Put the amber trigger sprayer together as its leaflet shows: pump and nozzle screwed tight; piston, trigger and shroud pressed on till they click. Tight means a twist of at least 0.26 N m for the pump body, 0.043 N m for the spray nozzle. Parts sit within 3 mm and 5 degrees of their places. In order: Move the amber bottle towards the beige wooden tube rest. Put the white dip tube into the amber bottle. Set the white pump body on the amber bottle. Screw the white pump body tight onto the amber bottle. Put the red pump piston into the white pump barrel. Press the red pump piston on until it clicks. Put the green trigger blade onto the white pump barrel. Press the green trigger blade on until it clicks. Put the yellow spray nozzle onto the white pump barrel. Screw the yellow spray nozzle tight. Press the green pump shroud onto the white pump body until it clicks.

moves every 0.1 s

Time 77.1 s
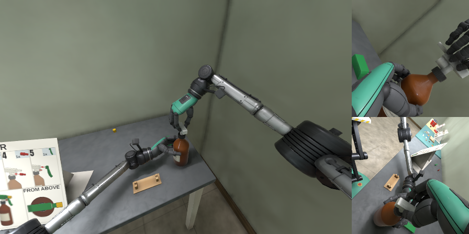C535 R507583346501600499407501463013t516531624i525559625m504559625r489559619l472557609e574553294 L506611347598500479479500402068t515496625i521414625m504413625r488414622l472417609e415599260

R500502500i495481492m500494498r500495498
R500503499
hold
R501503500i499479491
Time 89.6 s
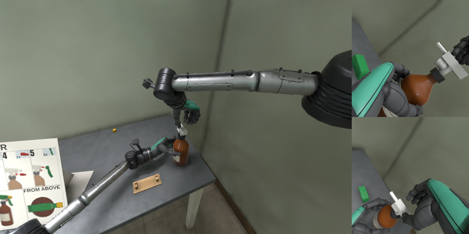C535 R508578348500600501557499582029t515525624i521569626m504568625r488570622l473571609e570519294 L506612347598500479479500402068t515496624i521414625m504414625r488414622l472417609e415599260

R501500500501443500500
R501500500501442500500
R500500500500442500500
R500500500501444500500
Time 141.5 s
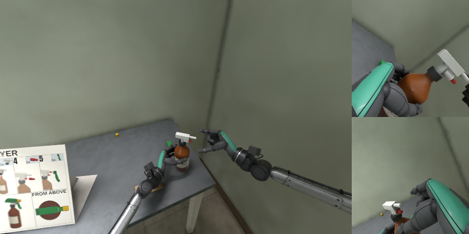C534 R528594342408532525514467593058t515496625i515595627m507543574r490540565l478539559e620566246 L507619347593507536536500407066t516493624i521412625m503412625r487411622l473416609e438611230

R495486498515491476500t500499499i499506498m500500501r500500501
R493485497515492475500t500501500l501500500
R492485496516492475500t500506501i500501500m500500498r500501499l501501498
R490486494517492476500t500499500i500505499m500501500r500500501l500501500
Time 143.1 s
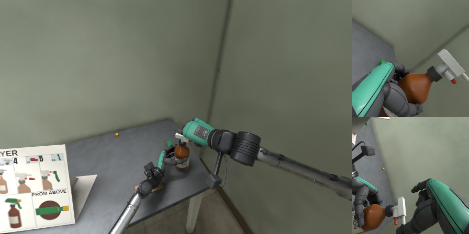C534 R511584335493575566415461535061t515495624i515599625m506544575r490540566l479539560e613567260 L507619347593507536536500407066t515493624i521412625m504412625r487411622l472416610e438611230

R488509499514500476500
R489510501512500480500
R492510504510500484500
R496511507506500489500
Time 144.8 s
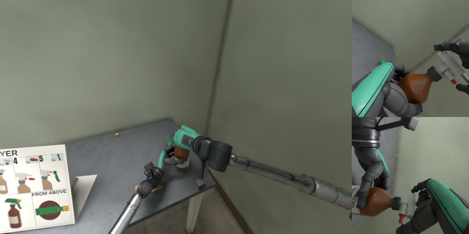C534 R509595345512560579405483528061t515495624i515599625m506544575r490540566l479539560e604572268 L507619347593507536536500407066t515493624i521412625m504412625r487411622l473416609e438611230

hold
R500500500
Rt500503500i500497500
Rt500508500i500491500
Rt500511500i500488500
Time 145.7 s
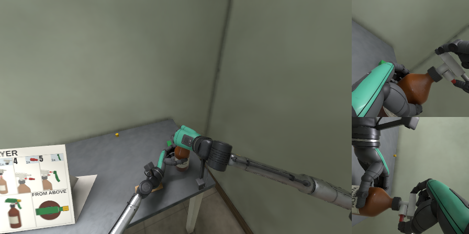C534 R509595345512560579405483528045t515506625i515588626m506544572r490540565l479539559e604572268 L507619347593507536536500407066t515494624i521413625m504412625r487411622l473416609e438611230

Rt502533496i503466495m500500497r500500497
Ri502467495m500500497r500500497l501500497
Rt504534494i502465493m500500497r500500497
Rm500500497r500500497l500500498 Lt501459492r501506500l499502500
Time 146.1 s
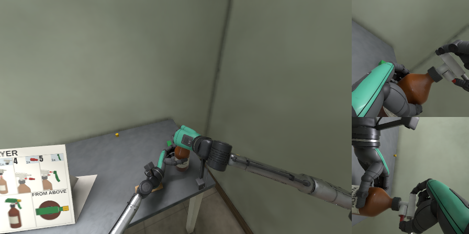C534 R509595345512560579405483528042t513508625i515586626m506544569r490540561l479540555e604572268 L507619347593507536536500407066t515494624i521413625m504412625r488411622l473416609e438611230

Rm500500497r500500497l500500498
Ri503466494m500500497l500500498
Rt505534495m500500497r500501497l500501498
Rm500500497l500501498
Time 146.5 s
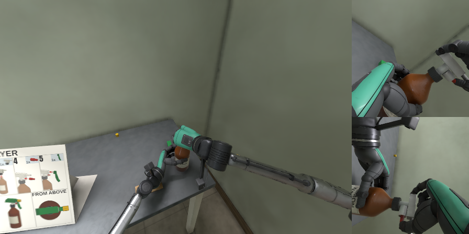C534 R509595345512560579405483528043t513507625i515586626m506544565r491540558l479540553e604572268 L507619347593507536536500407067t515494624i521413625m504412625r488411622l472416609e438611230

Rm500501498
Rt506534495m500501498r499501499l500501499
hold
Rr499502499l500501499
hold
hold
Lt502459491m500512498r500506500l500501500
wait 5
Rt506534494
hold
hold
hold
hold
Rt507533495i503467494
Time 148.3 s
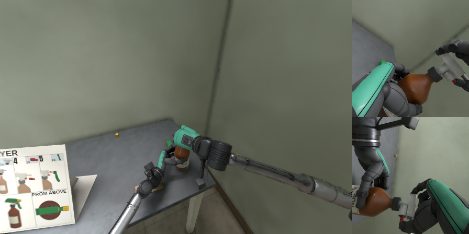C534 R509595345512560579405483528043t514507625i515586626m506545562r490543556l478542551e604572269 L507619347593507536536500407066t515494624i521413625m504412625r488411622l473416609e438611230

Lt503459492
hold
Rt506532495i502468494
hold
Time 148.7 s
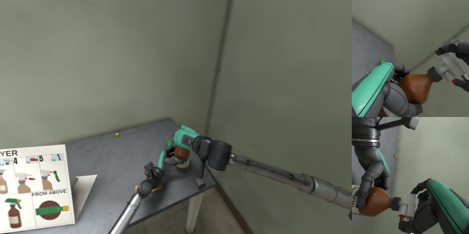C534 R509595345512560579405483528043t515507625i515586626m506545562r490543556l478542551e604572269 L507619347593507536536500407067t515494624i521413625m504412625r488411622l473416609e438611230

hold
Ri503468495
Ri503469495
Rt506531496
hold
Ri503470496
hold
Rt506532495i503469495
Rt506533495i503467495
Ri503467494
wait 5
Ri502468495 Lt504459491i499521498
hold
hold
hold
hold
Rt503517499i501483499
Rt500499500i500499500
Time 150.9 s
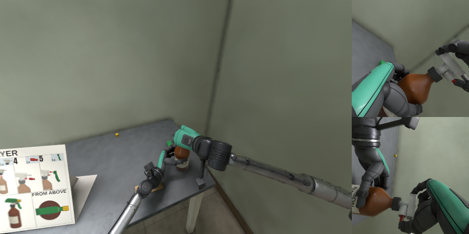C534 R509595345512560579405483528044t515507625i515586626m506545562r490543556l478542551e604572268 L507619347593507536536500407066t515494624i521413625m504412625r488411622l473416609e437611230

Ri500501500
Rt500499500i500501500
Rt500499500i500501500
Rt500498500i500501500
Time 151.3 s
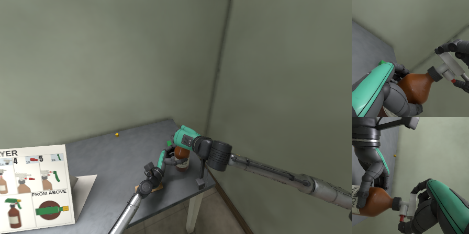C534 R509595345512560579405483528048t514505625i514590625m506545562r490543556l478542551e604572268 L507619347593507536536500407066t516494624i520413625m504412625r488412622l473416609e438611230

Rt500495500i500504500m500499504r500500503l500499503
Ri501505500m500498507r500499504
Ri501504500m500498508r500498507l501498506
Ri501501500m500500506l500499503
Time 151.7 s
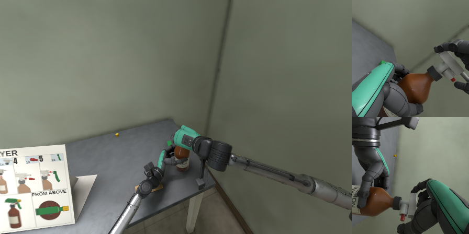C534 R509595345512560579405483528054t514500625i515595625m506543569r490541560l478540555e604572268 L507619347593507536536500407066t517494624i520412625m504412625r487412622l473416609e438611230

R499497496i500499500m500501504r500501503l500500503
R498492490m500501503r500500502l500500502
R498488485r500500502e504494500 Lt501459491
R498486482l501500501
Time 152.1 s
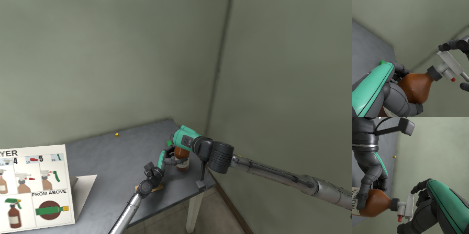C534 R509592341512560579405483528054t514500625i515594625m506544574r490541565l478540558e605571268 L507619347593507536536500407066t517494624i520412625m504412625r487412622l473416609e438611230

R497487482r500499501l501500501
R497489486r500499501
R499493491l500499501
R500496496 Lt500459491l501500500
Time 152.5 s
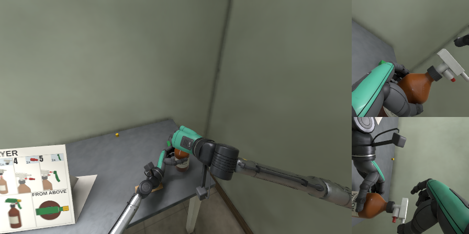C534 R508588336512560579405483528054t514500625i515594625m506544574r490540566l479539559e606570268 L507619347593507536536500407066t517494624i520412625m504412625r487412622l473416609e438611230

hold
hold
hold
L500499501500504500500e478498513
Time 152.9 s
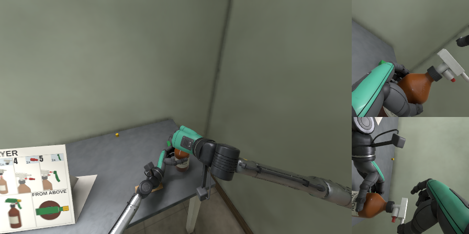C534 R508588335512560579406483528054t514500625i515594625m506544574r490540566l478539560e606570268 L507619347593507536536500407066t516494624i520413625m504412625r487412622l473416609e438611230

L500500502500508500500e459493527
L497500503500510500500
L497500503500511500500
L499500502500511500500
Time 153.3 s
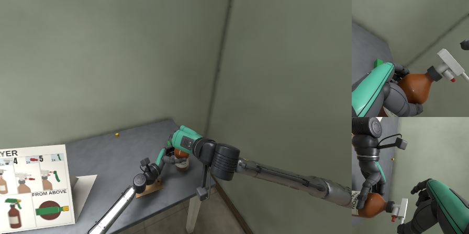C534 R508587335512560579405483528054t514500625i515594625m506544574r490540566l478539560e606570268 L507619347597507522522500402066t516494624i520413625m504412625r487412622l473416609e426609239

L500500501500513500500t499459492m501512499l499500500
L500500503500517500500
L500500504500521500500
L499500505500522500500
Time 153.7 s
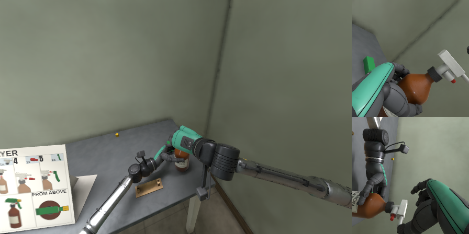C534 R508587335512560579406483528054t514500625i515594625m506544574r490540566l478539560e606570268 L508619347600507497497500400066t515494624i520413625m504412625r487411622l473415609e427608246

L499500505500522501500
R500500500 L500500504500521501500
L501500503500520500500
L501500503500517500500
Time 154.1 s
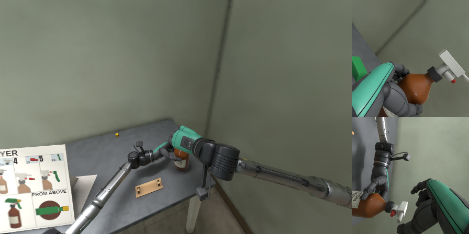C534 R508588335512560579406483528054t514500625i515594625m506544574r490540566l478539560e606570268 L507619348595507468468500405066t515494624i520413625m504412625r488411622l473415609e428605260

L500500502500514500500
L500500502500510501500
L500500501500506501500
hold
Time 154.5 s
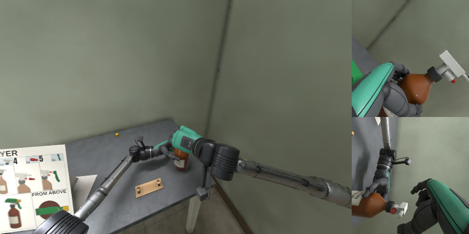C534 R508588335512560579405483528054t514500625i515594625m506544574r490540566l478539560e606570268 L507619348590508457457500410066t515494624i520413625m504412625r488411622l473415609e430601268

L500500500500501500500
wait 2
Lt500477498i500512500m500507499r500503500l501500500
Lt500498500i500501500m500501500r500501500l501500500
Lt500501500i500499500m500499500r500499500l500499500
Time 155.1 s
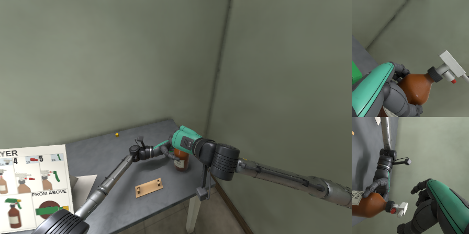C534 R508588335512560579405483528054t514500625i515594625m506544574r490540566l478539560e606570268 L507619348590508456456500410069t515496624i521412625m504412625r488411622l473415609e430601268

Lt500501500i500498500m500498500r500498500l499498500
Lt500501500i500498500m500498500r500497500l499497500
Lt500501500i500497500m500497500r500497500l500498500
Lt500508499i500493500m500493500r500493500l500494499
Lt500507500i500493500m500492500r500493500l500493498
Lt500504500i500497500m500496500r500496500
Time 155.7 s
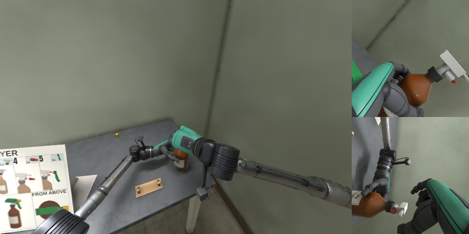C534 R508588335512560579405483528054t514500625i515594625m506544574r490540566l478539560e606570268 L507619348590508456456500410085t515503624i521404625m504404625r487403622l473407608e430601268

Lt500499501i500501500m500501500r500501500l500496499
L496499502l500499500
L486498506l500499500
L476497511t500499500
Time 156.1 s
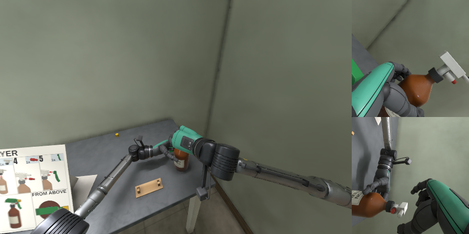C534 R508588335512560579406483528054t514500625i515594625m506544574r490540566l478539560e606570268 L505619349590508456456500410083t515502625i521405625m504404625r487404622l473405607e429601269

L470497514
L471497514
L477498512
L485498508
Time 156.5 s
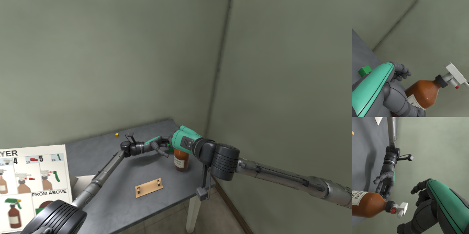C534 R508588335512560579405483528054t514500625i515594625m506544574r490540566l478539560e606570268 L494618354590508456456500410082t515502625i521405625m504404625r487404622l473405607e427597273

L493499503
L498499500
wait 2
L500500500i500499500
Lt500502500i501497500m500499500r500506500l499500500
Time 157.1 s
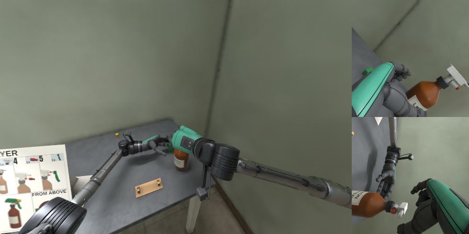C534 R508588335512560579405483528054t514500625i515594625m506544574r490540566l478539560e606570268 L492618355590508456456500410083t515502625i521404625m504404625r487404622l473405607e427597274

Lt500506500i502493500m501495501r500529494l501516504
Lt500509499i502492499m502492500r501550472l505545494
Lt500507499i502494499m502491500r502544454l507553468
Lt500504499r501523456l504533450
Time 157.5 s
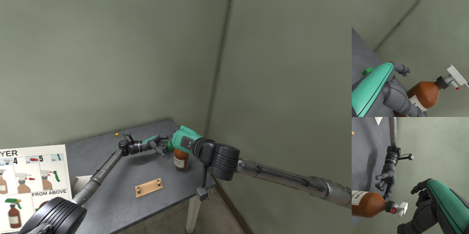C534 R508588335512560579405483528054t514500625i515594625m506544574r490540566l478539560e606570268 L492618355590508456456500410096t515511623i523395624m506395626r489458583l479461587e427597274

Lr501505475l500507462
Lr501501495l500499485
Lr500500498l501500498
R501503497500499500500 L500496500499499501500t500495501i500505501m500505499r500500497l500500498e493500498
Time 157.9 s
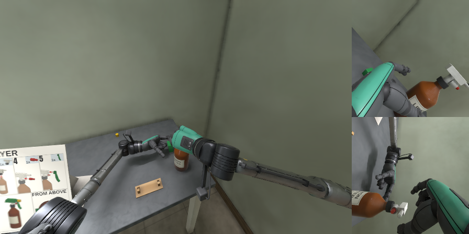C534 R508588335512560579405483528054t514500625i515594625m506544574r490540566l478539560e606570268 L492618355590508456456500410096t515512623i524395624m506394626r490460569l479462562e427597274

R502510492501497499500 L501489501499496502500t500490501i500510501m500511499e487501492
R505521486503495498500 L501480501499492505500t500488501i500512501m500512500l500499498
R510531479504493498500 L499470500498488507500t500487500i500511500m500513500
R518538478503493499500 L494462499498484508500t500488500i500511500m500513501
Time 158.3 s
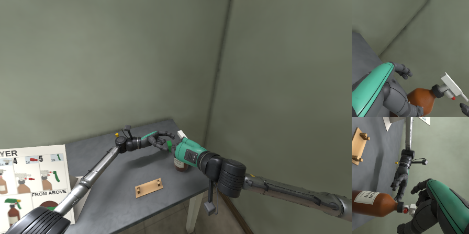C534 R511597329507557582403484519054t514500625i515594625m506544574r490540566l478539560e610572261 L492609356594514468468495405071t515496624i524410626m506410625r490460566l479461560e419597268

R530538485 L486458499498481508500t500488500i500510500m500512500
R540533495498500500500 L478459498499481508500t500487500i500511500m500512500
R546525502497504501500 L471461497499481507500t500489500i500511500m500512500
R545518505497506502500 L467464497500481506500t500490500i500512500m500512500
